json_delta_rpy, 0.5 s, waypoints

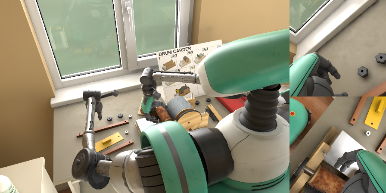R 500 39 955, 0 -67 -74, 0 74 -67, 62, tips 15 8 124, 24 85 125, 6 85 125, -10 40 66, -21 39 60. L 643 316 924, 0 1 -100, -100 -1 0, 17, tips 15 -24 125, 15 -70 125, 6 -43 74, -10 -40 66, -22 -39 60. Base. Camera -250 327 1655, 77 -22 -59, -31 -95 -5

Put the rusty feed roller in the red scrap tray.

{"right": {"position": {"x": 0.0, "y": -14.2, "z": -15.6}, "thumb": {"thumb_x": 0.1, "thumb_y": -0.4, "thumb_z": 0.0}, "index": {"index_x": 0.0, "index_y": -0.4, "index_z": 0.0}, "middle": {"middle_x": -0.1, "middle_y": 0.1, "middle_z": -0.1}, "ring": {"ring_x": 0.0, "ring_y": -0.1, "ring_z": -0.1}, "little": {"little_x": 0.4, "little_y": -0.7, "little_z": -0.5}}, "left": {"thumb": {"thumb_x": -0.1, "thumb_y": -0.1, "thumb_z": 0.0}, "index": {"index_x": -0.1, "index_y": 0.5, "index_z": 0.0}, "middle": {"middle_x": -0.4, "middle_y": -0.4, "middle_z": -0.4}, "ring": {"ring_x": 0.0, "ring_y": 0.3, "ring_z": -0.4}, "little": {"little_x": 0.2, "little_y": 0.0, "little_z": 0.1}}, "base": {"forward": 0.0, "left": -0.1, "turn_left": 0.0}}
